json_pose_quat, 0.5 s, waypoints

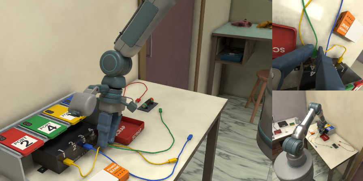R 474 511 37, -5 33 -94, -17 93 33, 14. Camera -64 947 526, 61 -67 -41, -74 -67 -1
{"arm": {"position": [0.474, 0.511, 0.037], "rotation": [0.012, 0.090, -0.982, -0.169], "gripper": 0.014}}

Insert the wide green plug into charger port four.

{"arm": {"position": [0.480, 0.512, 0.039], "rotation": [0.012, 0.092, -0.981, -0.168], "gripper": 0.009}}
